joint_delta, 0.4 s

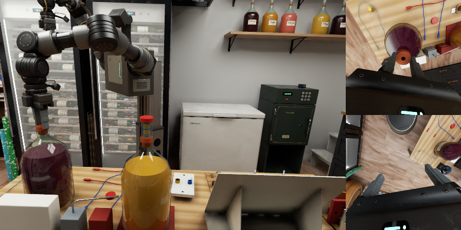R joints 152 3 -118 85 -77 63 163, 452 -75 649, 0 0 -100, 0 100 0, 110. L joints 112 38 -121 85 -75 20 156, 577 364 334, -2 -1 -100, -36 93 0, 36. Torso joints 855. Base. Camera 648 1230 572, -61 -76 -25, -78 62 3

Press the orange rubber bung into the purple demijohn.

R500503503504500497503500 L502500501501498501500520 B500500500
